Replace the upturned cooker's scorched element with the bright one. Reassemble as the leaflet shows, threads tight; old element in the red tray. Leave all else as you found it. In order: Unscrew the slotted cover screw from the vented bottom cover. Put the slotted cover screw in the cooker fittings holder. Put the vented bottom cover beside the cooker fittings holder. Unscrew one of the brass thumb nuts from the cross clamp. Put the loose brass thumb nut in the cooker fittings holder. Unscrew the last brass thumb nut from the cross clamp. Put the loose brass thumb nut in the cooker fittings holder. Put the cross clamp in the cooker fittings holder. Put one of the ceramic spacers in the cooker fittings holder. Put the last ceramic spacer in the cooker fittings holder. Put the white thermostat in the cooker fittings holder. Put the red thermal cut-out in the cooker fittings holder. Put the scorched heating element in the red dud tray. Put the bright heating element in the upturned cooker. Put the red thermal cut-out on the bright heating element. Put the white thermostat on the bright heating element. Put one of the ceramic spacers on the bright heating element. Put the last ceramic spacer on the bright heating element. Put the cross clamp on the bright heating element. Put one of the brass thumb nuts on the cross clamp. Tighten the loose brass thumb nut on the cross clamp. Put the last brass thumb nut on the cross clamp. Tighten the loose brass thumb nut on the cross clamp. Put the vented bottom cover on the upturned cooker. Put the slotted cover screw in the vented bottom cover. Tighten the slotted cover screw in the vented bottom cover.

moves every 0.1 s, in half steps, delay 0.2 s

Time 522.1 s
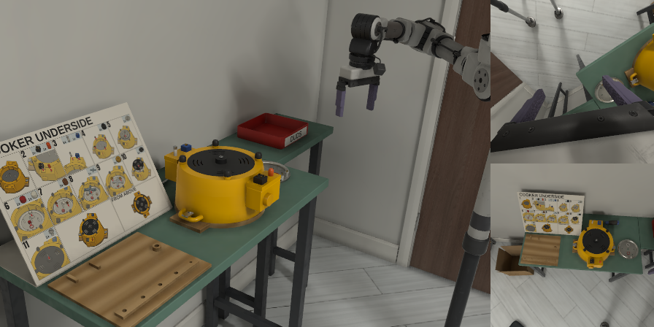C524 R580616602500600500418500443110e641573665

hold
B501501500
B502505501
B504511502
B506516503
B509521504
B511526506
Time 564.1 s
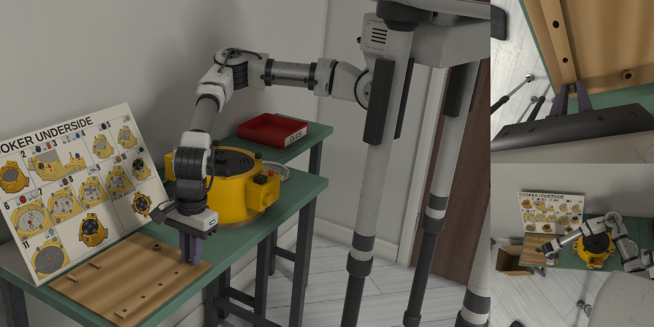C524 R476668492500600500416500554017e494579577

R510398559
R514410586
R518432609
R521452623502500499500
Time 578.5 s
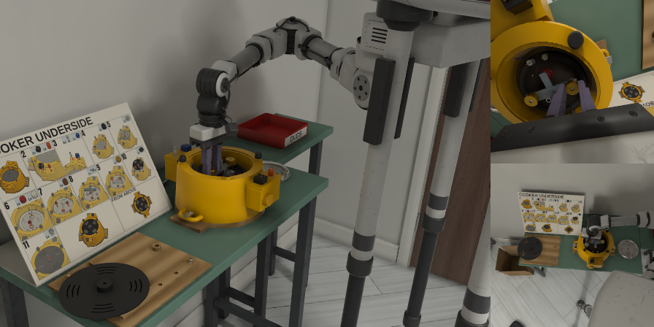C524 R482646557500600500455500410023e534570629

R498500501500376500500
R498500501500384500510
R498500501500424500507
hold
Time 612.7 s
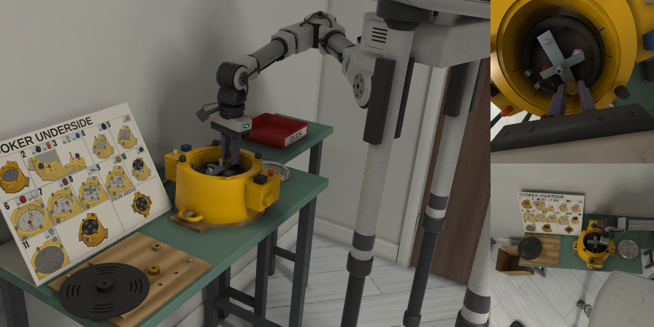C524 R494646575500600500416500555023e555567638

R498502501499376498500
R498502501499374498500
R498502501500374500500
R498502501500376500500
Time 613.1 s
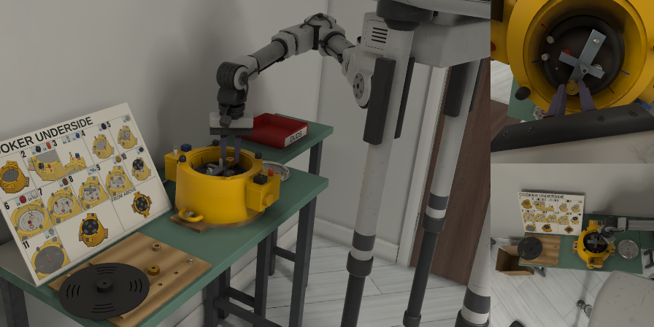C524 R494646575500600500402500481023e555568638

R498502501500376500500
R498502501500376500500
R498502501500376500500
R498502501498374501500
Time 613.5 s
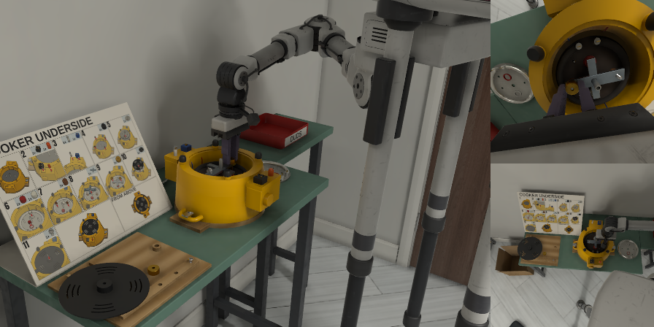C524 R494646575500600500453500412023e555569638

R498502501498382501510
R498502501500424500508
hold
R498502501500494500500
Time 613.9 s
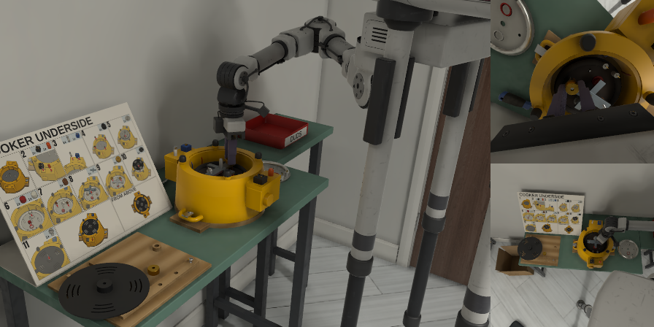C524 R494646574500600500534500406023e555570639

hold
hold
hold
hold
R500500500500550500500
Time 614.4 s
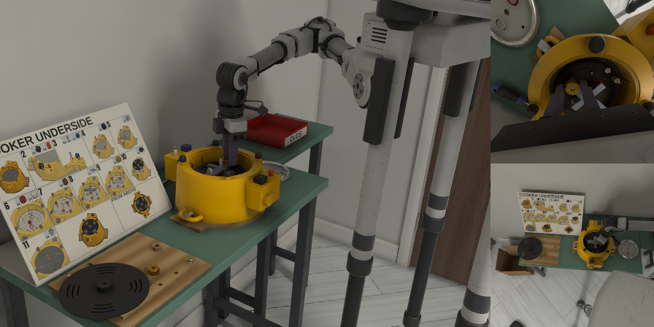C524 R494646575500600500540500408031e555570638

R500500500500598500500
R500500500500620500500e500500500
R500500500500622500500
R500500500500624500500
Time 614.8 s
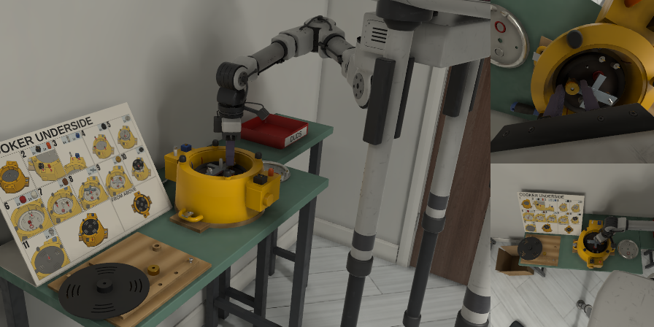C524 R494646575500600500485500401031e555570638

R500500500500624500500
R500500500500622500500
R500500500500622500500e499496498
R500500500500624500500
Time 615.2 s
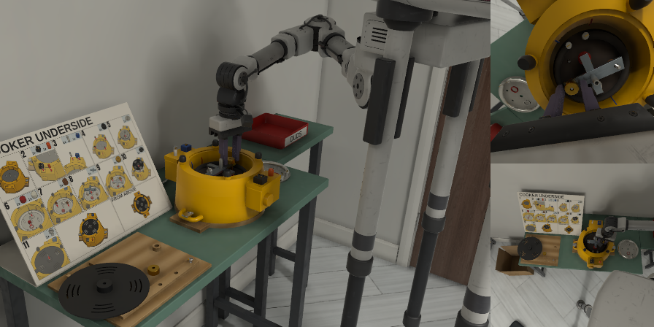C524 R494646575500600500420500440031e555569638

R500500500500624500500
R500498500500622500500e499498498
R500500500500622500500
R500500500500624500500
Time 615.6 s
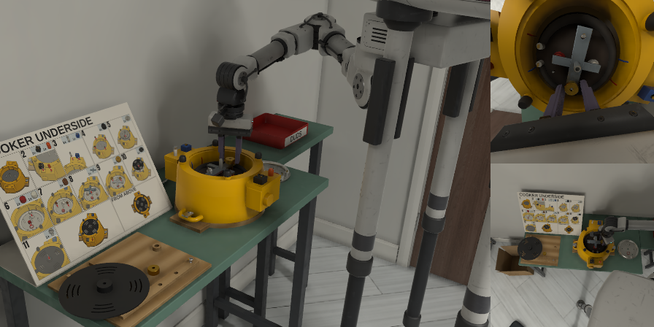C524 R494646575500600500403500525031e555568638

R500500500500624500500
R502500499500622500500
R500500500502622499500e497496499
R500500500502622499500
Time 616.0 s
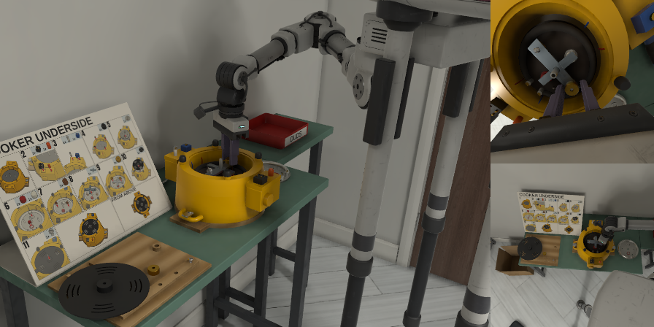C524 R494646575500600500468500595031e555566638

R500500500500622500500
R500500500500624500500
R500500500500624500500
R500500500500622500500e502492499
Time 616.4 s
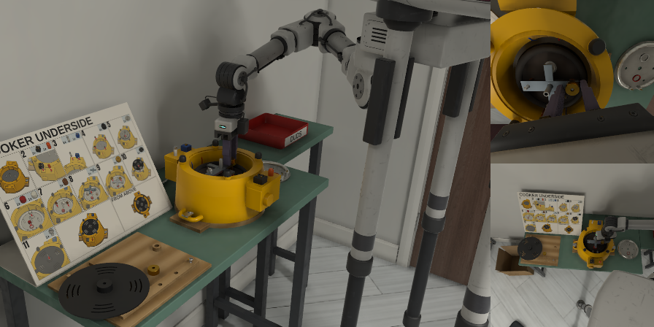C524 R494646575500600500554500584031e555564637

R500500500500622500500
R500500500502622499500
R500500500502614499469
R500500500500574500500e499498498
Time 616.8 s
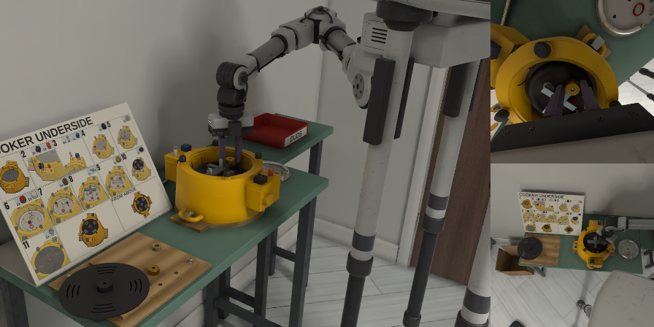C524 R494646575500600500599500512031e555562637

R500500500500530500500
hold
hold
hold
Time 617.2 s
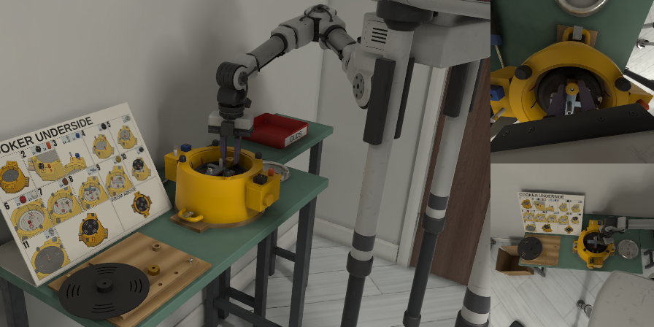C524 R494646575500600500598500478023e554561636

R498500501500450500500
R498500501500400500500
R498500501500376500500
R498500501500376500500
R498500501500376500500
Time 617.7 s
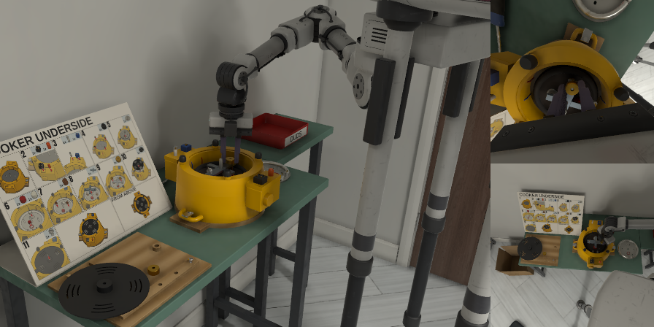C524 R494646575500600500597500523023e555563637

R498500501498374501500
R498500501498374501500
R498500501500376500500
R498500501500376500500
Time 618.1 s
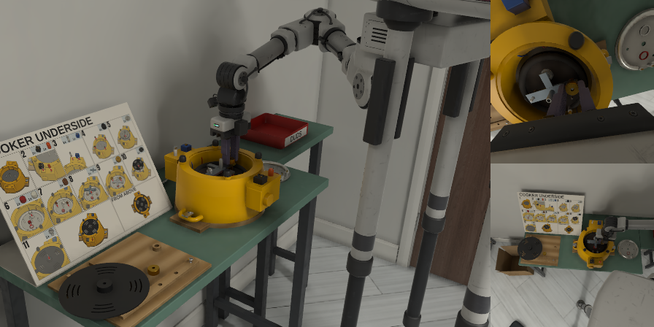C524 R494646575500600500543500590023e555565637

R498500501500374500500
R498500501500374500500
R498500501499376498500
R498500501499376498500
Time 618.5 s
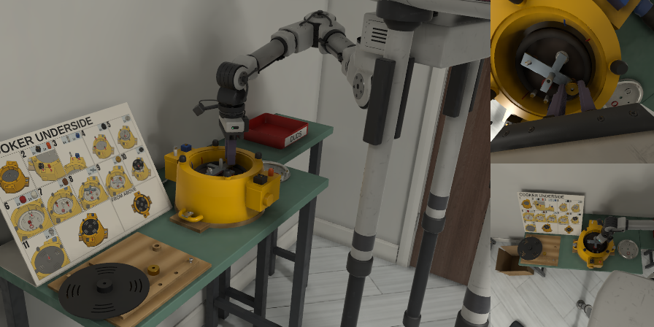C524 R494646574500600501457499590023e555566638

R498500501499376498500
R498500501497376499500
R498500501497376499500
R498500501500376500500
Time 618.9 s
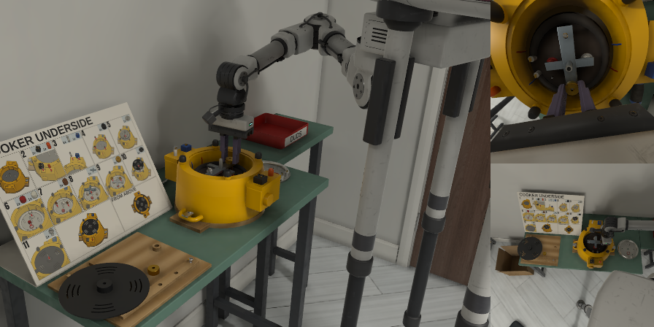C524 R494646574500600501403500524023e555568638

R498500501500376500500
R498500501500374500500
R498500501500374500500
R498500501500376500500
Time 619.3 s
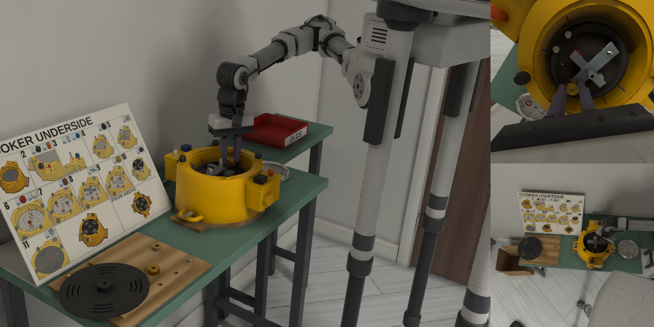C524 R494646574500600500420500440023e555570638

R498500501500376500500
R498500501500376500500
R498500501500384500510
R498500501499424498508
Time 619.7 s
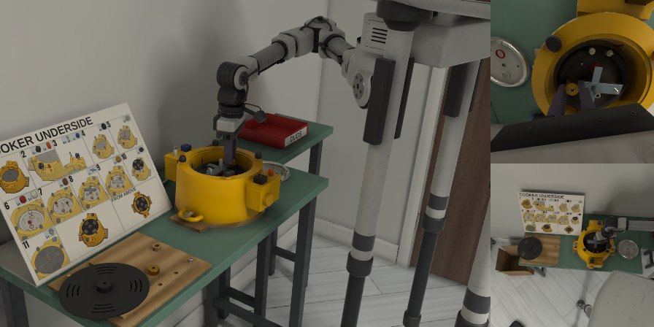C524 R494646574500600500497500400023e555571639

hold
R497500499500494500500
hold
R500500500
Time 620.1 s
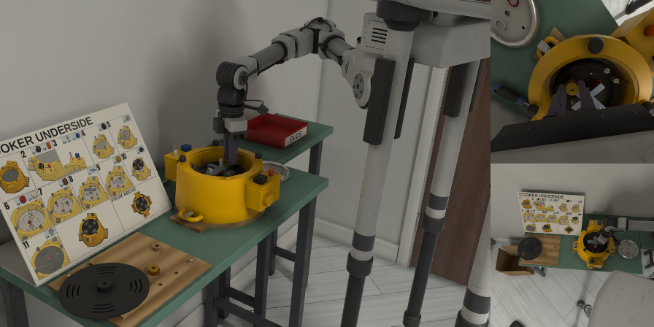C524 R494645575500600500540500408031e555571638

hold
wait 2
R500500500500550500500
R500500500500600500500
R500500500500620500500
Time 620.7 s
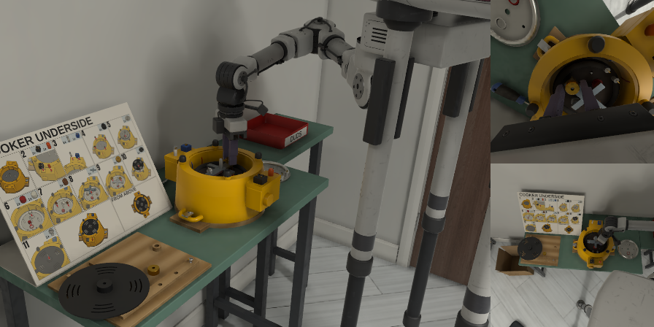C524 R494645575500600500538500407031e555571638

R500500500500622500500
R500500500500624500500e500502500
R500500500500624500500
R500500500500622500500
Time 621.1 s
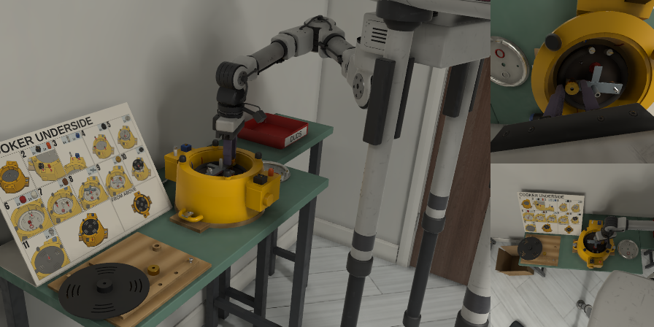C524 R494646575500600500454500411031e555570638

R500500500500622500500
R500500500500622500500
R500500500500624500500
R500500500502624499500e497498499
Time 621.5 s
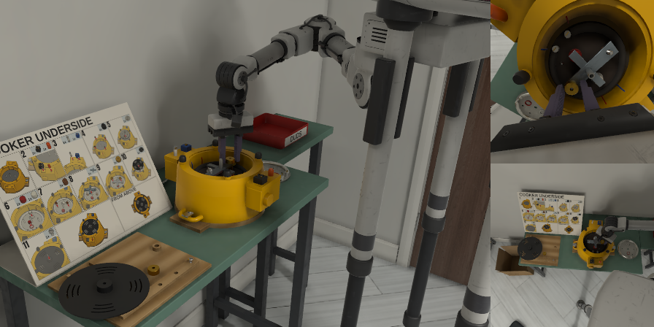C524 R494646575500600500402500480031e555568638

R502500499502624499500
R500500500500622500500
R500500500500622500500
R500500500500624500500
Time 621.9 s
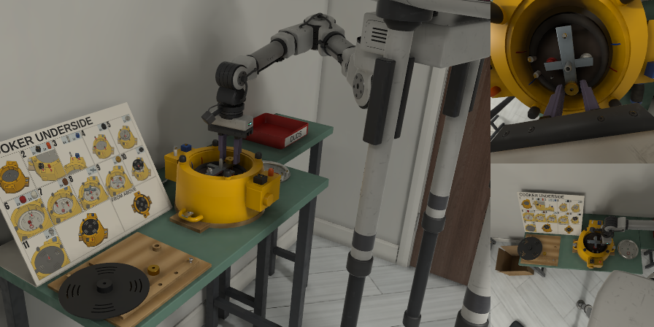C524 R494646575500600500423500564031e555567638

R500500500502624499500
R500500500502622499500e500494500
R500500500501622502500
R500500500501622502500
